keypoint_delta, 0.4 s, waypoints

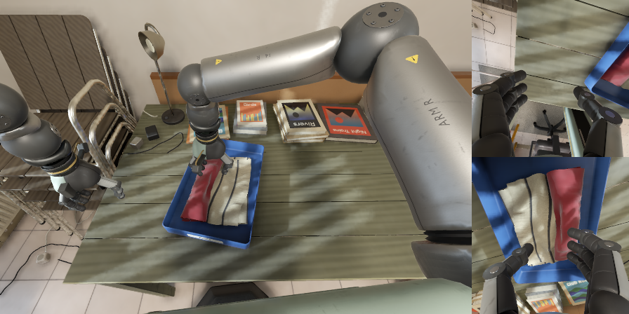R -72 504 359, 0 100 1, -98 0 20, 56, tips 0 -38 145, 23 36 146, 0 36 146, -23 35 146. L -372 484 246, -1 100 0, 99 1 17, 77, tips 0 48 145, 23 -47 146, 0 -47 147, -23 -47 147. Base. Camera 658, 0 78 63, 100 0 0

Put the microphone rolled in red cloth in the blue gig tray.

R550458477504500497496500499t500499500i500501500m500501500r500501500 L502499500500502501492499499t500499500i500500500m500500500r500500500 B500500500
